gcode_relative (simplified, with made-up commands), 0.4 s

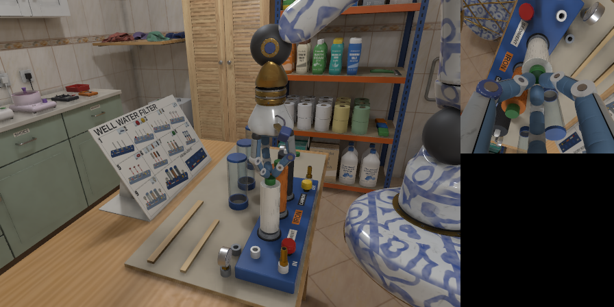R 395 76 1016, -1 -1 -100, 100 0 -1, 6, tips 0 -11 147, 9 5 146, -9 5 146. Base. Camera 259 619 1308, 35 -84 -41, -93 -37 -4

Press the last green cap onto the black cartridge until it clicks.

G91 G1 X1.5 Y-36.5 Z18.1 A0.0 B0.0 C0.5 S35.2
M100 (thumb) 0.0 -11.9 -0.2
M100 (index) 10.1 5.7 -0.4
M100 (middle) -10.1 5.9 -0.3
